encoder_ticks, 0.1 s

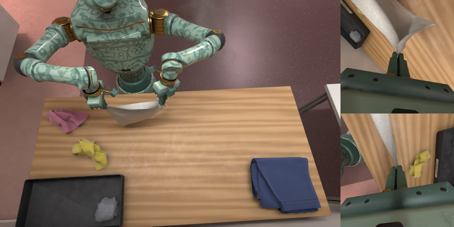R joints 121 18 -88 86 -116 120 -59, 506 -52 315, 8 0 -100, 100 -5 8, 2. L joints 114 54 -80 109 129 -102 -60, 514 209 314, 31 -24 -92, -46 81 -37, 3. Torso joints 280. Base. Camera 882 211 1108, -36 3 -93, 10 99 0
3419,2252,1045,3031,726,3416,1381,2,3345,2663,1133,3289,3521,882,1368,3,280,0,0,2048

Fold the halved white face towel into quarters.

3443,2252,1047,3030,737,3438,1371,1,3347,2678,1139,3284,3558,906,1413,0,281,0,0,2048
